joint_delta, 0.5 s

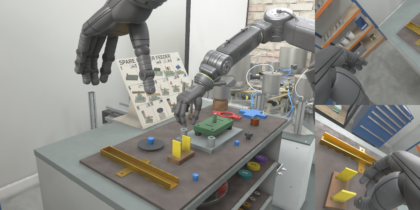R joints 109 22 -117 108 87 -26 22, 459 66 118, 1 7 -100, 37 93 7, 20, tips 13 23 105, 20 55 105, 6 56 105, -8 33 55, -18 32 50. L joints 60 131 -39 122 119 -64 3, 300 455 324, 0 0 -100, -100 0 0, 81, tips 13 10 103, 18 -89 104, 3 -90 105, -11 -90 102, -24 -88 86. Torso joints 717. Base. Camera 29 688 397, 64 -71 -29, -75 -67 0

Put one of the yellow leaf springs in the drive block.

R382433634359733399074501t500500500i500500500m500500500l500500500 L500500500500501500500500
